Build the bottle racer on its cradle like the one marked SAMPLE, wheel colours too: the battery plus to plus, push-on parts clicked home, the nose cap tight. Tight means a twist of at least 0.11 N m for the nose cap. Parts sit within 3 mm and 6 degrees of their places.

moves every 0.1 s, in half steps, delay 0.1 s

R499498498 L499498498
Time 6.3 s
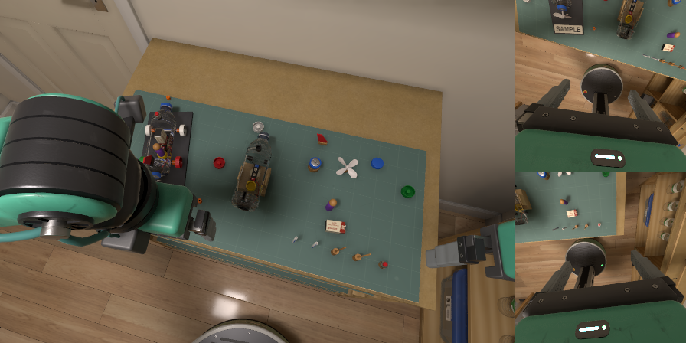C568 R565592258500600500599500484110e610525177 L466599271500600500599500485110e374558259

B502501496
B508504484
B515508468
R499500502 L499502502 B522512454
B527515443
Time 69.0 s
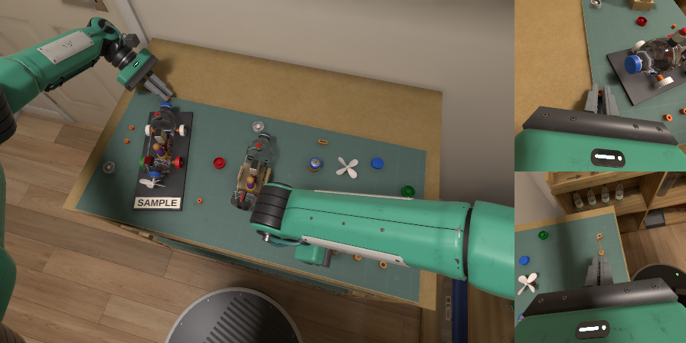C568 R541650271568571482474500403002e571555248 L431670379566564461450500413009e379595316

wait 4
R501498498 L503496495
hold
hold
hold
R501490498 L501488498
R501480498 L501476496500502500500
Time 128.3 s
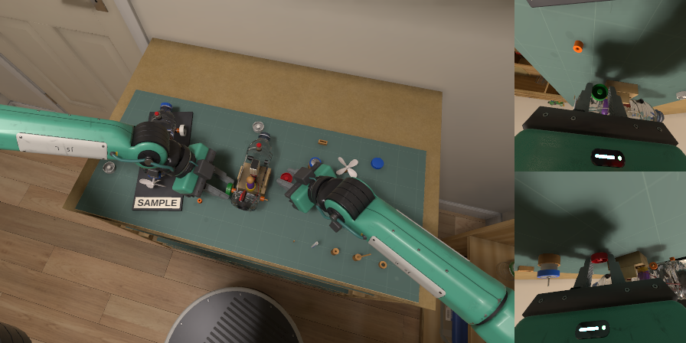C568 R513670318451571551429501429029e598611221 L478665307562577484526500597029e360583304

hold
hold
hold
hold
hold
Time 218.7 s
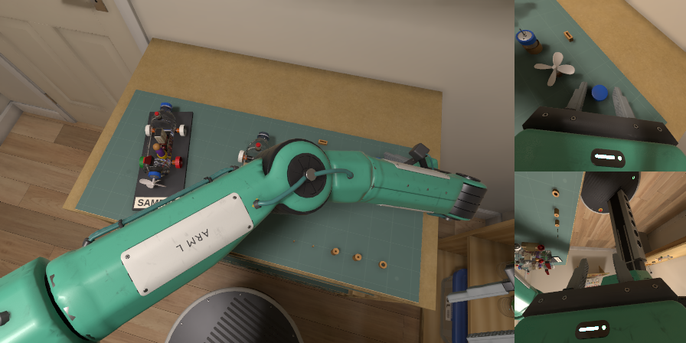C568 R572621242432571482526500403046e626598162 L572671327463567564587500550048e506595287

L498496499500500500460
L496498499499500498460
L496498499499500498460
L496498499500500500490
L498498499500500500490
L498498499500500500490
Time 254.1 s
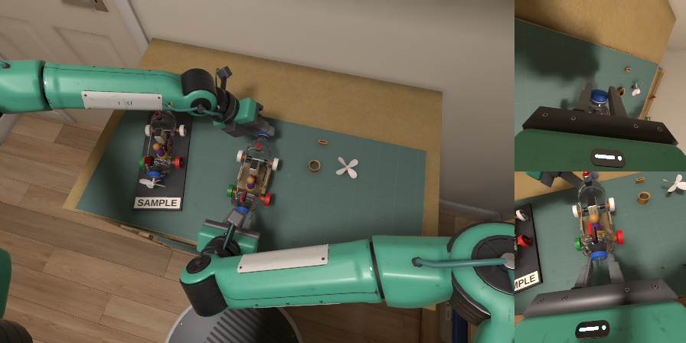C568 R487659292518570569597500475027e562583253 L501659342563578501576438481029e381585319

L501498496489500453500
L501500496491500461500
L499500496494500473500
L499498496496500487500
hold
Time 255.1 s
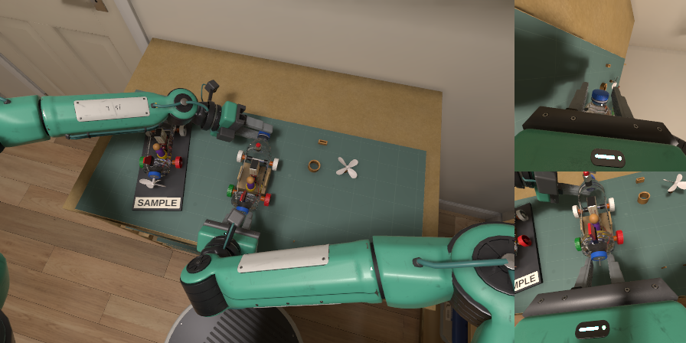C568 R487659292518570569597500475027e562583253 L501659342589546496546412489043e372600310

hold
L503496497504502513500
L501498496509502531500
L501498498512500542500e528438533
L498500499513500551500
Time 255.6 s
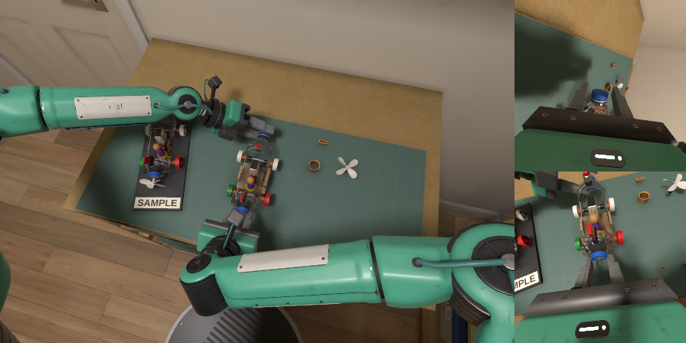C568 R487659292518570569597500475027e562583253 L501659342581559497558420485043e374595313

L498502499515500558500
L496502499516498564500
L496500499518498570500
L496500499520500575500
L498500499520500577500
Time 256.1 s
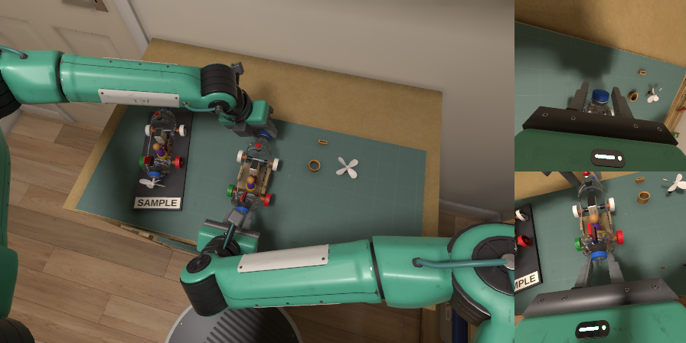C568 R487659292518570569597500474027e562583253 L500660342535593508592468477043e389584323

L497498497520498577500
L494496495518500578500e650476523
Re500500500 L494496495518500578500e659472510
L496496495517500574500
L498496494517500572500e650496486
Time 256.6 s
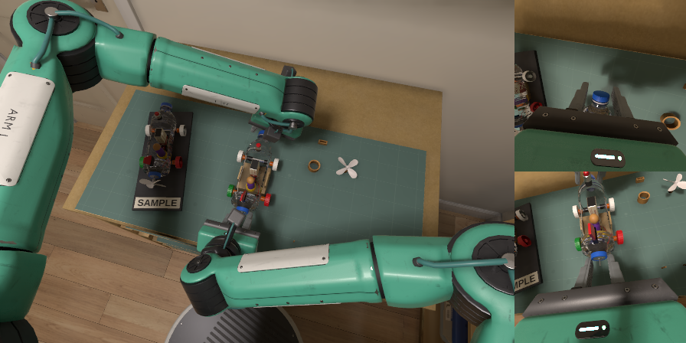C568 R487659292518570569597500475027e562583253 L499660343472593525592533477043e426576330

L498498494515500566500
L498494494515500560500
L498496494513500552500
L498498494511500545494e587522469
L500496494506500529500
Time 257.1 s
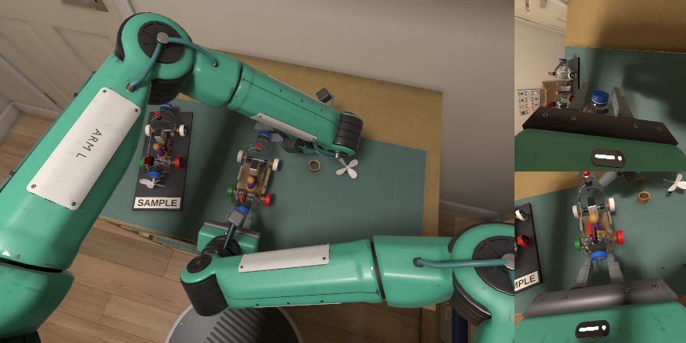C568 R487659292518570569597500475027e562584253 L498659343424554537553584487040e459578325

L501496496503500512495
L499498496501500502500
L499500496499500498495
hold
L501498498500500500495
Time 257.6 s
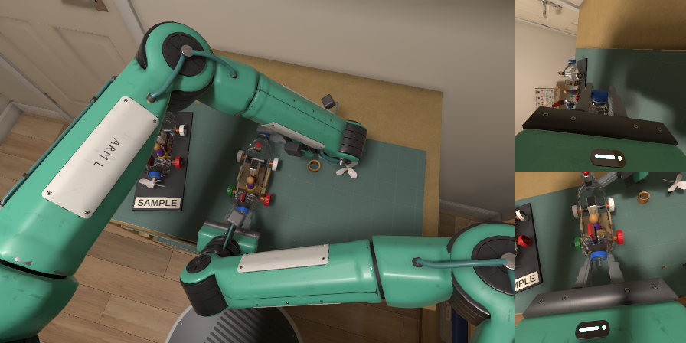C568 R487659292518570569597500475027e561584253 L498659343420546538546588489029e466579322

hold
L499498498500500500495
L499498498497500490500
L499500498496500478500
L499500496491500461500
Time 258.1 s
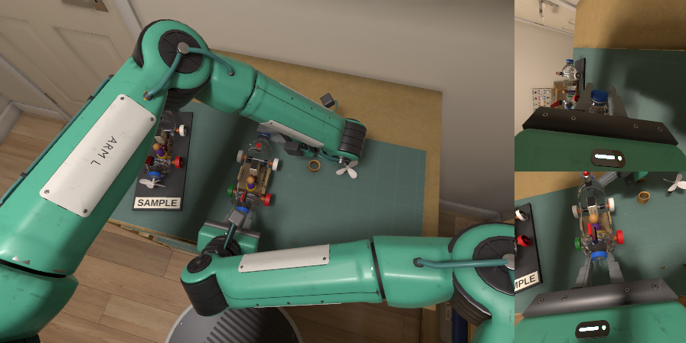C568 R487659292518570569597500475027e562584253 L498659343422551537550586487029e465579323

L501498496487500448500
L501500496485500440500
L503500497484500438500
L503500497484500438500
L503498497486500437500
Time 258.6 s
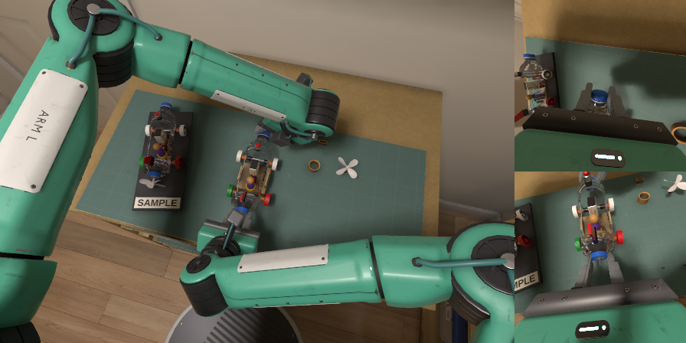C568 R487659292518570569597500475027e561584253 L499660343453583529582553479029e440573329

L503498497486500437500
L503498497484500438500
L503500495484500438500
L503500495484500438500
L503498495484500438500e394524470
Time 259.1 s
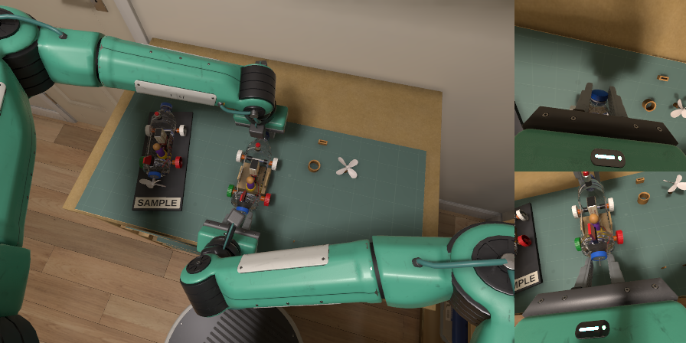C568 R487659292518570569597500475027e562583253 L500660342508598515597496476029e407577328

L503498495484500438500
L503498495484500438500
L503498495484502438500
L503498495486500444500
L501498496487500449500
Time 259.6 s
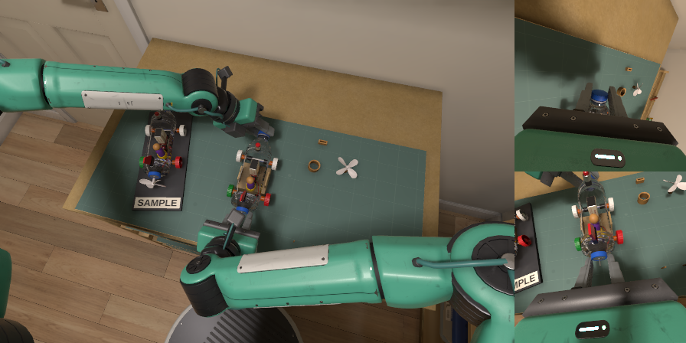C568 R487659291518570569597500475027e562583253 L501659342562579502578440481029e382584319

L501498496489500453500
R501498498 L501500496490500459500
L499500498493500469500
L498500499495500483500
hold
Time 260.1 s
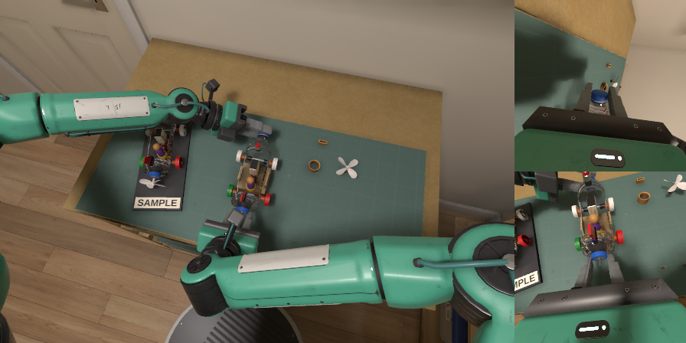C568 R487659292518570569597500475027e562583253 L501659342588548496547413489029e372598311

hold
L499500496502500501515
hold
L499500496500500500500e499510496
Le501514496
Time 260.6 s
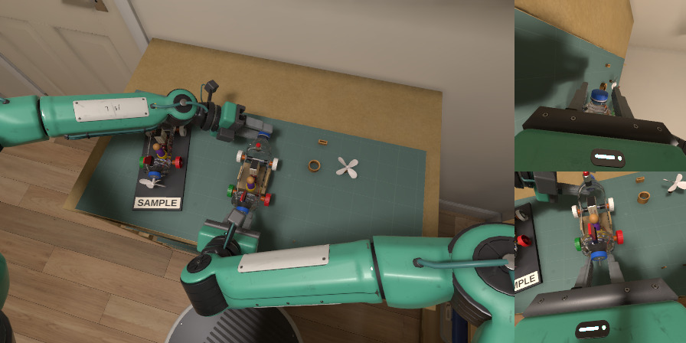C568 R487659292518570569597500475027e562583253 L501659342589546496545412489044e372600310

hold
L501498496503500512500
L501500496506500527500e517460524
L501498498510502541500
L499500498513502551500
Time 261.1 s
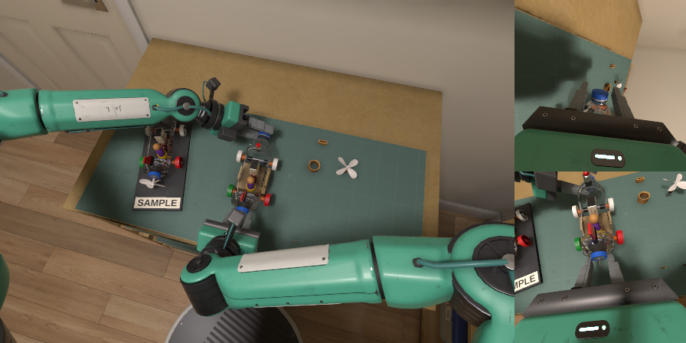C568 R487659292518570569597500475027e562583253 L501659342582557497557419487044e373596312

L498500499514500556500
L496502499516498564500
L496502501518498570500
L496500499519498572500
L496500499520500575500
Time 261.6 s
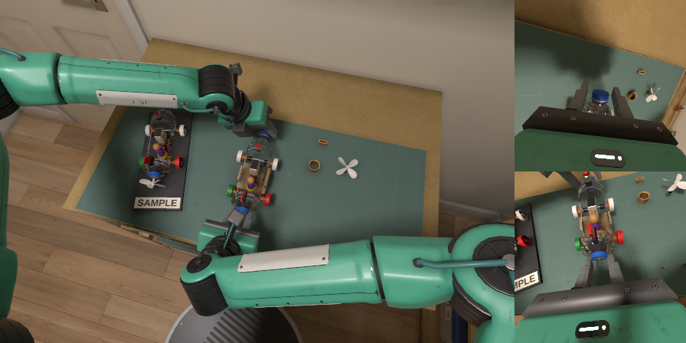C568 R487659292518570569597500474027e562583253 L500660342544590507588459478044e388584322

L496498499518500578500e640468537
L497496497518500578500
L496496495518500578500e660474514
L496498495518500576500e661478501
L496496495517500572500
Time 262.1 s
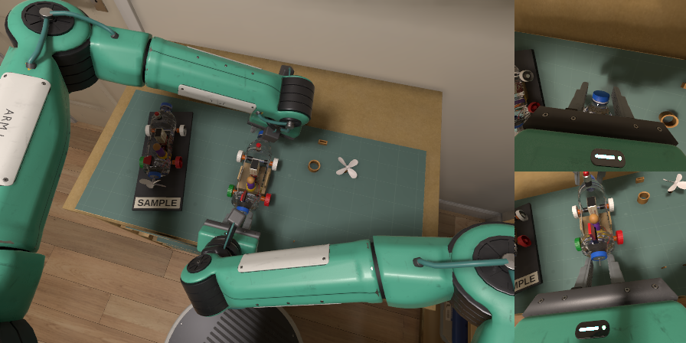C568 R487659292518570569597500475027e562583253 L499660343469591526590537478044e425576330

L498496494515500566500
L498496494513500561500
L498496494514500554500
L498498494511500547500e587518469
L500498494508500533495
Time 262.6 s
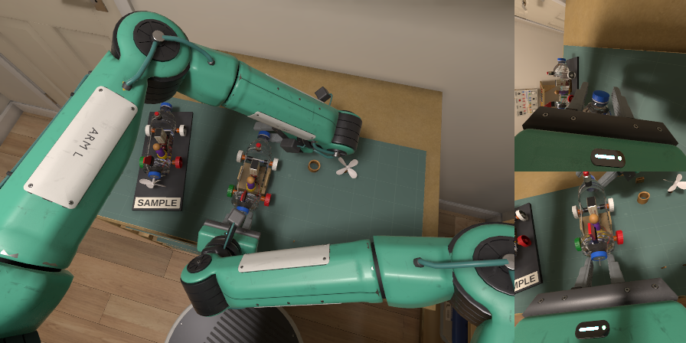C568 R487659292518570569597500475027e562584253 L498659343427559536558580486044e458578325

hold
hold
hold
L499498498500500500495
hold
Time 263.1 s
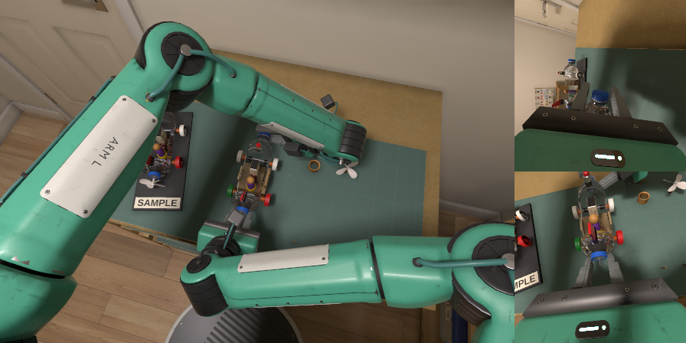C568 R487659292518570569597500474027e561583253 L498659342420547537546588489034e466579322

L501498496500500500495
hold
L499498498500500500495
hold
L499498496500500500495
hold
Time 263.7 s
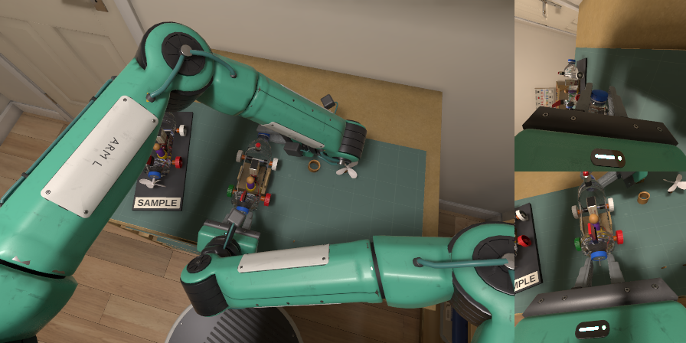C568 R487659292518570569597500475027e561583253 L498659343420546537546588489029e466579322

L501498498498500494504
L501498496496500480500
L499498496492500465500
L501500496487500449500
L501500496485500440500
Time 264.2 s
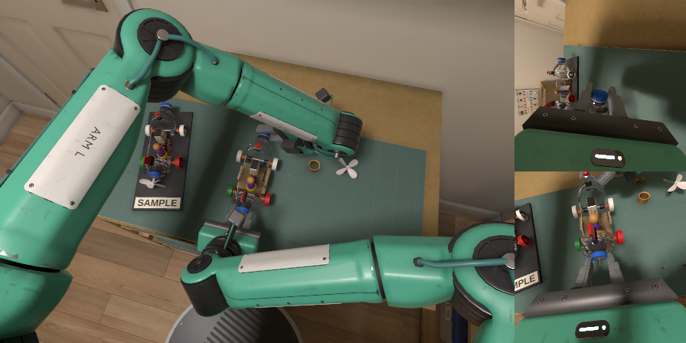C568 R487659292518570569597500475027e561583253 L498660342427558535558581486029e459577325

L503498495484500438500
L503498495486500437500
L503498497486500437500
L503500497484500438500
L503500495484500438500
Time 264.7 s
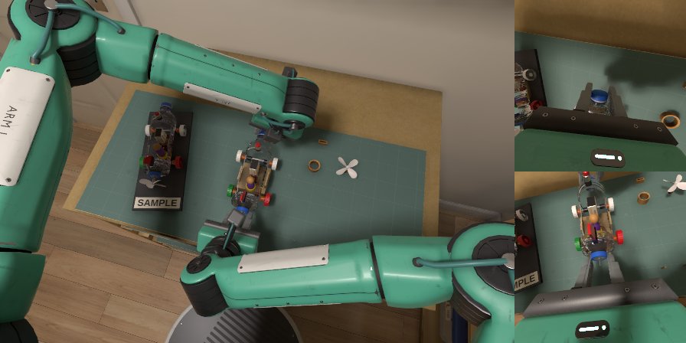C568 R487659292518570569597500475027e561583253 L499660342472593525592534478029e428573330

L503498495484500438500
L503498495485502440500
L503498495484500438500
L503498495484500438500e403526468
L503498495484502438500
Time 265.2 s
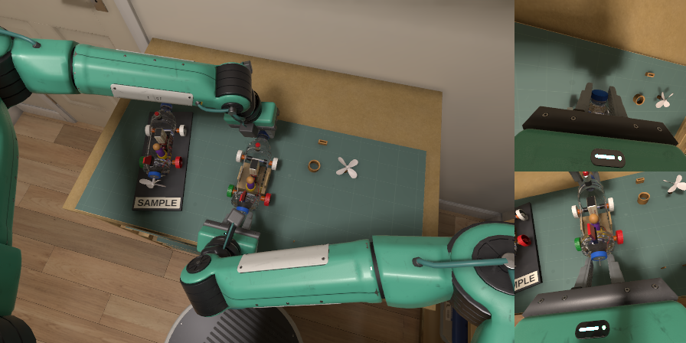C568 R487659292518570569597499475027e562583253 L500660342528595511594475478029e396580325

L503498495484502438500
L503496495485500440500
L504494493488500443504
L504496493489500447500
L503496495489500455500
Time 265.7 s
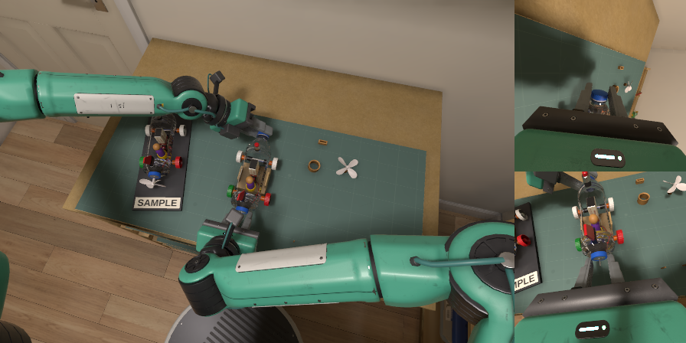C568 R487659292519570569597499475027e561583253 L501659342577564499563424485030e377588316

L501498496492500465500
L503496495495500476500
L503498495
L503498495
hold
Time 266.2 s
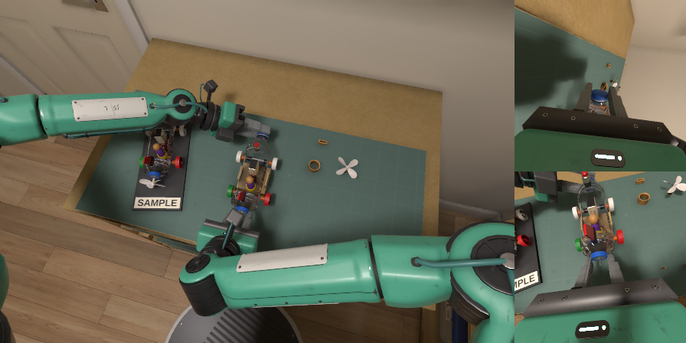C568 R487658292519570569597499475027e562583253 L500659342588547497546412489030e372599310

R501498496501500502515 L503498495499500498518
hold
hold
hold
hold
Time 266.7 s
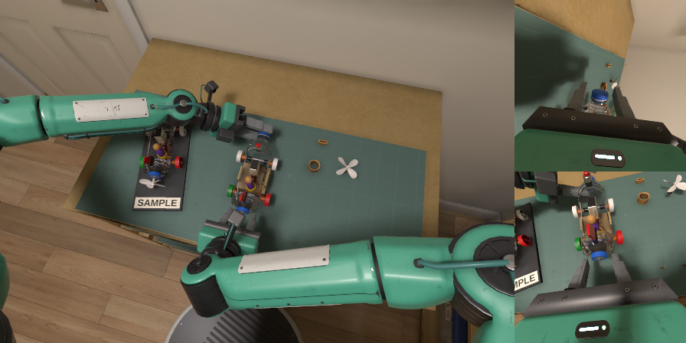C568 R487658291518570569597500475042e562583253 L501659342589546496546412489047e372599310

R499496490
R497494482
R497488474500502500500
R497480468498506501500
R506456477492514502500
